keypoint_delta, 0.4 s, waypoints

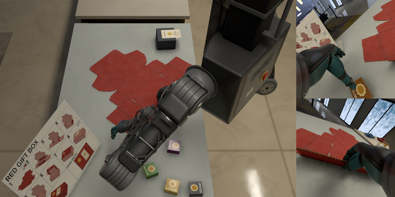R 81 1372 1112, -18 98 10, -58 -19 79, 0, tips 14 41 125, 23 50 120, 5 57 120, -13 62 124. L -87 1332 882, 0 100 0, 97 0 -24, 96, tips 15 12 123, 21 -106 124, 4 -106 125, -12 -107 122. Base. Camera 1416, 1 77 64, 100 -1 0

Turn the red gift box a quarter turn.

R501505500503501494498500502t510531486i497488493m500486493r500502501 L501500499499501501499500501t500499500i500501501m500500500r500500500
